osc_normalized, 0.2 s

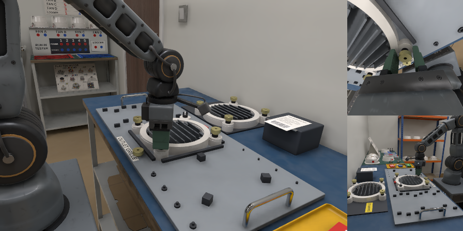R 366 13 861, -1 0 -100, -49 -87 0, 35. Base. Camera 132 -475 1129, 45 82 -35, 88 -47 3

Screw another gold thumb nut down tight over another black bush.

[0.000, 0.000, 0.000, 0.010, 0.004, 0.679, 0.25, 0.000, 0.000, 0.000]
